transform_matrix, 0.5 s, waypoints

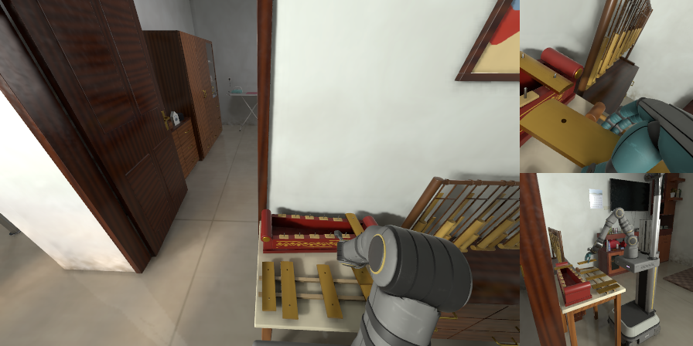R 429 -198 159, 36 0 -93, 3 -100 1, 46, tips 11 10 105, 18 68 106, 3 69 105. Base. Camera 28 162 818, 84 4 -55, 4 -100 0
matrix: 0.932 0.028 0.361 0.429 0.029 -1.000 0.003 -0.198 0.361 0.008 -0.932 0.159; gripper: 0.046; thumb: 0.011 0.010 0.105; index: 0.018 0.068 0.106; middle: 0.003 0.069 0.105
base: 0.000 0.000 0.000

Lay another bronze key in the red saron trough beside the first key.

matrix: 0.931 0.034 0.364 0.559 0.034 -0.999 0.007 -0.212 0.364 0.006 -0.931 0.169; gripper: 0.031; thumb: 0.017 0.047 0.094; index: 0.017 0.043 0.100; middle: 0.004 0.053 0.101
